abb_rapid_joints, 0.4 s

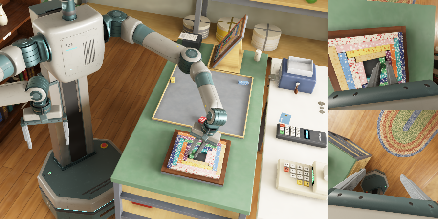R joints 101 65 -85 119 -78 101 -96, 491 -362 271, -1 0 -100, -47 -88 0, 128. L joints 81 24 -95 50 -75 87 -29, 718 214 36, -25 -18 -95, -77 -55 31, 18. Torso joints 722. Base. Camera 1557 -725 1341, -57 51 -64, 64 77 4
T_ROB_R: MoveAbsJ [101.2,65.1,-84.7,119.5,-78.1,101.2,-96.5], vmax, fine, tool0;
T_ROB_R: g_MoveTo 128.0;
T_ROB_L: MoveAbsJ [81.5,23.7,-95.2,50.3,-74.6,86.9,-29.4], vmax, fine, tool0;
T_ROB_L: g_MoveTo 18.5;
Set_torso [721.9];
Set_base [0.0,0.0,0.0];

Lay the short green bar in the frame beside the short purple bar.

T_ROB_L: MoveAbsJ [81.2,23.6,-95.3,50.3,-74.8,86.5,-29.5], vmax, fine, tool0;
T_ROB_L: g_MoveTo 0.5;
